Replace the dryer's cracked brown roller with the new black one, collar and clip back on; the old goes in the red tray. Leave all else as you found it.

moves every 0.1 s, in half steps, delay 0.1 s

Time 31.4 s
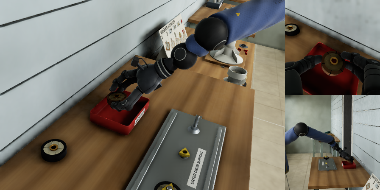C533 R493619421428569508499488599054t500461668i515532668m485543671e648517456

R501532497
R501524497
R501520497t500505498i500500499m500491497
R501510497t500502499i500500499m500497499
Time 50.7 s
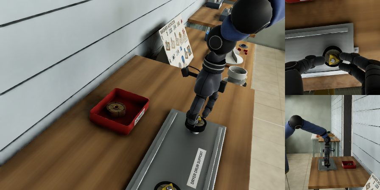C533 R560619407500600500554500584036t500470659i515528660m485528660e657502450

Rt500506500m500495500
Rt500502500i500495500m500495500
Rt500501500i500495500m500495500
Rt500502500i500495500m500495500
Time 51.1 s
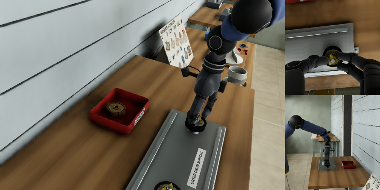C533 R560619407500600500554500584021t500478659i515521660m485521660e657501450

Rt500503500i500495500m500495500
Rt500504500i500495500m500495500
Rt500504500i500495500m500495500
Rt500504500i500495500m500495500
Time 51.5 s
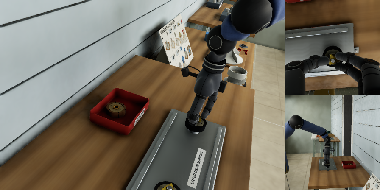C533 R560619407500600500553500584013t500480659i515516660m485516660e657501450

Rt500499500i500495500m500494500
Rt500503497i500497498m500496498
Rt500511492i500491494m500491494
Rt500519488i500486491m500486491
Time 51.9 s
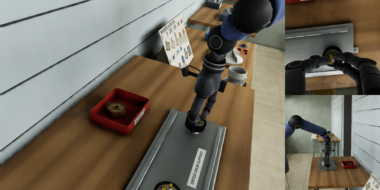C533 R560619407500600500554500584009t500481659i515513661m485513661e657501450

Rt500519488i500485491m500484490
Rt500520488i500484491m500482489
hold
hold
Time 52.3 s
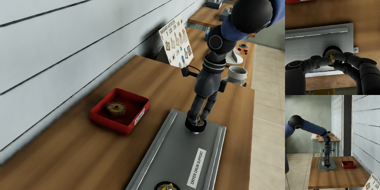C533 R560619407500600500553500584008t500483658i515512660m485514661e657501450

R501504497m500481488
R501508497
R501510497
R501514497
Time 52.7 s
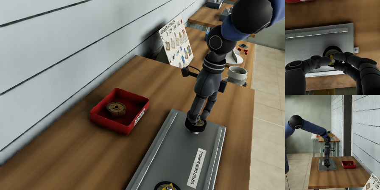C533 R560619407500600501553500584007t500483658i515512660m485514661e656501450

R501520497
R501522497
R501526497
R501528497
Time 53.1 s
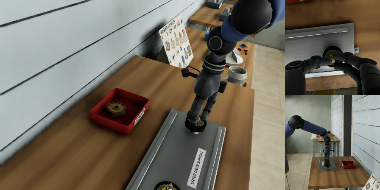C533 R560620407500600501554500584008t500483658i515513660m485514661e656502450

R501528497m500482489
hold
hold
R501516497
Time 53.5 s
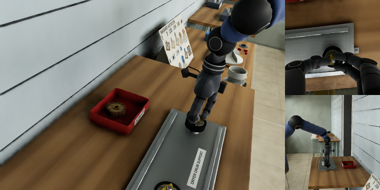C533 R560620407500600501554500584008t500483657i515513659m485514660e656502450

R501506497e501502502
R501496497e504498500
R501488497e505496502
R501488497e504498504
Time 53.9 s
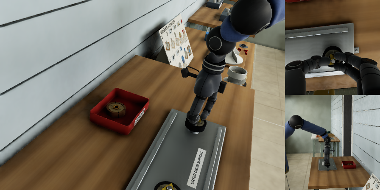C533 R560620406500600501554499584008t500483658i515513660m485514660e656501450

Re504498503
Ri500483489m500481488
R501490497
Rt500515491i500487492m500485491
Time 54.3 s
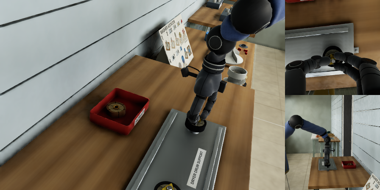C533 R560619406500600500554500584007t500484658i515513661m485514662e657501450

R501494497t500505497i500495497m500495497
R501498497t500499500i500501500m500501500
R501496497t500498500i500502500m500502500
Rt500496500i500504500m500504500
R501496497t500495500i500505500m500505500
R501494497t500489501i500512500m500512499
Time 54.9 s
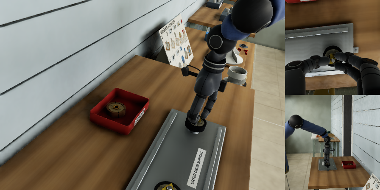C533 R560619406500600500554500584013t500481658i515515661m485517662e657501450

R501482497t500487502i500515500m500513499
R501466497t500499500i500503499m500501499
R501448497502500504500t500496500i500506499m500505499
R501436497504498507500t500491503i500511505m500511505
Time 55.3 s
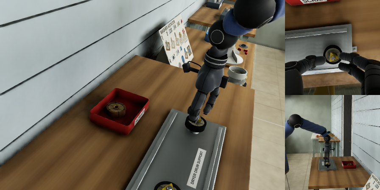C533 R560614407500600500553500585031t500472659i515526661m485526661e658499449

R504444496509496518500t500485508i500515508m500515508
R504458496514496529500i500511508
R505466497517494534500m500505504e557478511
R504466496517492534500
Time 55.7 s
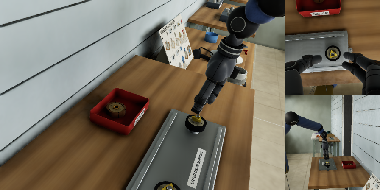C533 R560603407481598509550502586060t500458667i515540669m485540669e669492449

R504468496517492534500
R504470494517494534500
R504470496517494534500
R504468496517494534500
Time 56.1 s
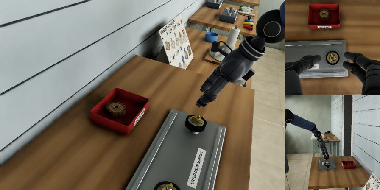C533 R560598406461590518546502589061t500458668i515541669m485541669e677489450

R504468496517492534500e539488502
R504470496517492534500e536490504
R504470494516494532500
R503476496514496529500
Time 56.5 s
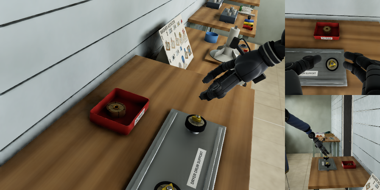C533 R560591406440575526541501591060t500458667i515541669m485541669e685486451

R501480497511496521500
R503486496507496514500
R503492496504498507500
R501496497
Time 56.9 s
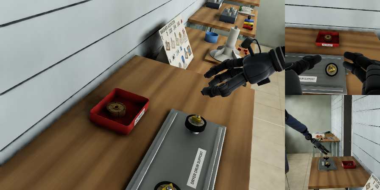C533 R561587406429565529539500592060t500458667i515541669m485541669e688486451

hold
hold
hold
hold
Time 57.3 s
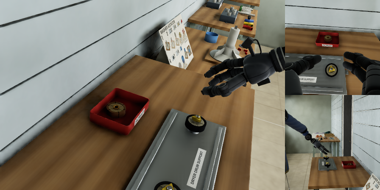C533 R560587406429564529539500592060t500458667i515541669m485541669e688486451

hold
hold
hold
hold
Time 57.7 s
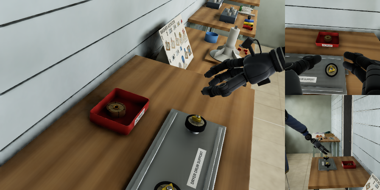C533 R560587406429564529539500592060t500458667i515541669m485541669e688486451

done
